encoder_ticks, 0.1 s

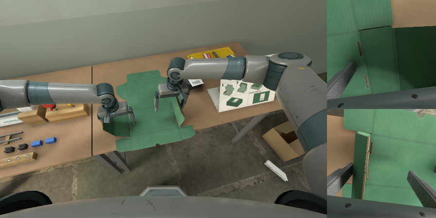R joints 74 21 -98 95 76 -73 64, 570 -31 85, -1 9 -100, -22 97 9, 128. L joints 70 44 -106 108 65 -66 84, 510 230 14, 1 -2 -100, -22 97 -2, 127. Torso joints 804. Base. Head 0 56. Camera 126 1 737, 56 0 -83, 0 -100 0
2895,2290,929,3132,2911,1216,2773,128,2842,2545,845,3272,2790,1296,3002,127,804,0,0,2048,2047,2686

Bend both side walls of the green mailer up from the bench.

2892,2349,930,3139,2920,1237,2720,128,2840,2537,841,3265,2787,1288,3007,128,805,0,0,2048,2047,2685
